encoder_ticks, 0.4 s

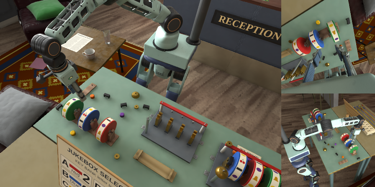R joints 42 56 47 63 -36 85 14, 576 -195 202, -17 5 -98, -25 -97 -1, 58. Torso joints 424. Base. Camera 941 279 855, -59 -27 -76, -46 88 5
2528,2686,2583,2769,1641,3014,2210,58,424,0,0,2048

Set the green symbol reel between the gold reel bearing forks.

2483,2794,2560,2578,1581,3077,2022,58,425,0,0,2048
